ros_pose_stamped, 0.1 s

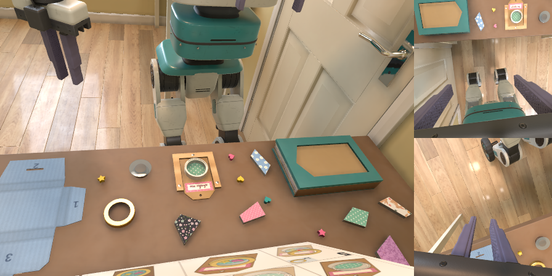R 298 -419 134, -1 0 -100, 57 82 0, 29. L 323 15 311, 0 -1 -100, 0 -100 1, 128. Camera 869 -306 509, -64 28 -71, 26 96 13
right_pose: {position: {x: 0.2980, y: -0.4187, z: 0.1339}, orientation: {x: -0.300, y: -0.954, z: -0.001, w: 0.004}}
right_gripper: {position: 0.0285}
left_pose: {position: {x: 0.3230, y: 0.0149, z: 0.3105}, orientation: {x: 1.000, y: 0.001, z: 0.002, w: 0.003}}
left_gripper: {position: 0.1280}

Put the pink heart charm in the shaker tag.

right_pose: {position: {x: 0.3156, y: -0.4240, z: 0.0999}, orientation: {x: -0.422, y: -0.906, z: 0.002, w: 0.001}}
left_pose: {position: {x: 0.3198, y: 0.0199, z: 0.3105}, orientation: {x: 1.000, y: 0.001, z: 0.000, w: -0.001}}
